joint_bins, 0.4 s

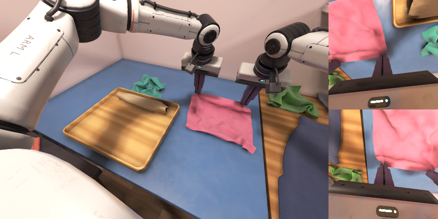R joints 102 1 -102 52 92 -73 45, 660 -2 67, 37 4 -93, -12 99 0, 2. L joints 116 23 -123 74 104 -65 52, 638 180 66, 33 3 -94, -11 99 0, 2. Torso joints 202. Base. Head 32 42. Camera 141 44 398, 63 39 -67, 53 -85 0

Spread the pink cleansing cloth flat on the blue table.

150 145 141 160 137 104 139 7 157 137 133 154 138 110 139 7 128 128 128 128 128 128
